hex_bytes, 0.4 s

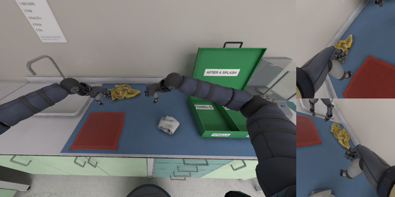R 17 412 439, -7 99 8, -62 -11 78, 46, tips 15 16 124, 21 78 125, 4 78 125, -13 78 122, -27 80 110. L -274 441 453, 3 100 7, -45 7 -89, 46, tips 15 -17 124, 21 -77 125, 4 -77 125, -12 -78 122, -28 -80 109. Base. Head -6 43. Camera 1477, 0 68 73, 100 0 0

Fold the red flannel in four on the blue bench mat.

80480380080080080083C8008008008008008008008008008008008008008008007EF80E7FC7F87F9802871800800800800800800800800800800800800800800800800800992800800
